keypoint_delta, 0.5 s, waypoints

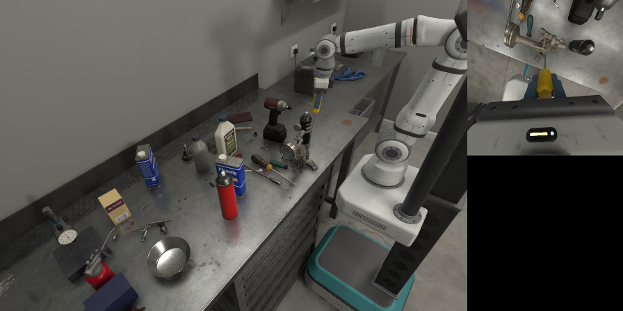R 287 540 937, -5 100 2, 25 -1 97, 25. Base. Camera 853, -6 64 77, 100 10 0

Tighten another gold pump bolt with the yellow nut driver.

R501496500533501518465498483
